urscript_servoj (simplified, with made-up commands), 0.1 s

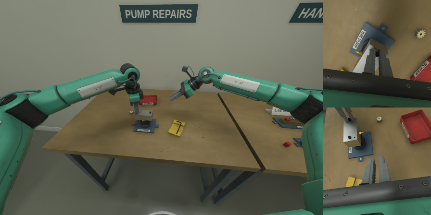R joints 96 48 -92 95 -55 52 -42, 654 -120 982, 14 74 -65, 98 -19 0, 8. L joints 93 27 -83 92 -87 98 167, 611 84 939, 0 0 -100, 98 19 0, 8. Torso joints 517. Camera 142 -9 1321, 78 -7 -62, -9 -100 0
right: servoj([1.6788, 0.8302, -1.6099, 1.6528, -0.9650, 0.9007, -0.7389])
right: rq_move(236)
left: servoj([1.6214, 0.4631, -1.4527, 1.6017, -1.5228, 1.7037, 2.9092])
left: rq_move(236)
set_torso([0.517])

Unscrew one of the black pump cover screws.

right: rq_move(234)
left: servoj([1.6155, 0.4607, -1.4443, 1.5985, -1.5260, 1.7115, 2.4723])
left: rq_move(201)
